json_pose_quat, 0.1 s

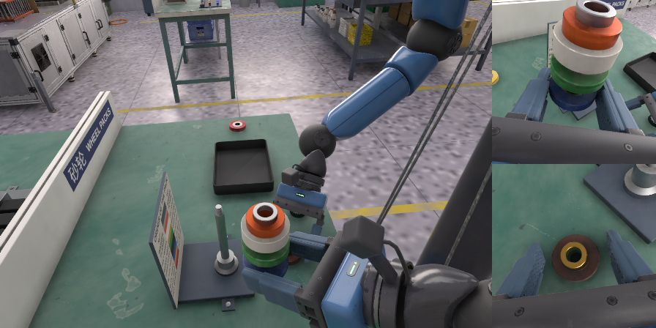R 396 -125 21, 61 43 -67, 58 -82 0, 75. L 512 -13 209, 40 -85 -34, -90 -43 0, 55. Camera 634 171 531, -36 -70 -62, -87 49 -4
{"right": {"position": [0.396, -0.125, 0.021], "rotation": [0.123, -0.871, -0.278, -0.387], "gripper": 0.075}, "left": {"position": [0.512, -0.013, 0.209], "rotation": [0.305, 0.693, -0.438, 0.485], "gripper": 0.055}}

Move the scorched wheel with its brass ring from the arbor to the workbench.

{"right": {"position": [0.395, -0.125, 0.024], "rotation": [0.123, -0.870, -0.278, -0.387]}, "left": {"position": [0.512, -0.013, 0.210], "rotation": [0.305, 0.693, -0.437, 0.485], "gripper": 0.045}}
